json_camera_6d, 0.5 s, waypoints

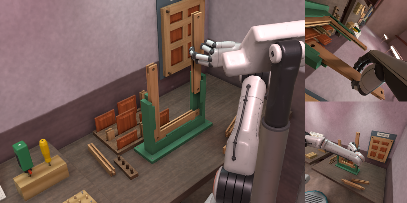R 196 -223 1602, -67 -39 63, -74 41 -53, 31, tips 16 41 175, 34 94 177, 9 94 177, -15 61 80, -31 60 72. Base. Camera 1133, -5 -83 -55
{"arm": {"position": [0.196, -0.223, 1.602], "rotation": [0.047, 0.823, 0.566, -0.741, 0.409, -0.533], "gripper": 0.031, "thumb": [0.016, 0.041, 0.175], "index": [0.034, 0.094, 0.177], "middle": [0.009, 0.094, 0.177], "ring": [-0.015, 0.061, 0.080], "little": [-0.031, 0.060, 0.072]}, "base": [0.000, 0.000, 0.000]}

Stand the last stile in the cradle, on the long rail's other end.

{"arm": {"position": [0.203, -0.162, 1.643], "rotation": [0.039, 0.819, 0.573, -0.741, 0.408, -0.533], "gripper": 0.017, "thumb": [0.022, 0.075, 0.163], "index": [0.031, 0.077, 0.173], "middle": [0.008, 0.078, 0.172], "ring": [-0.015, 0.061, 0.079], "little": [-0.030, 0.059, 0.073]}, "base": [0.000, 0.000, 0.000]}
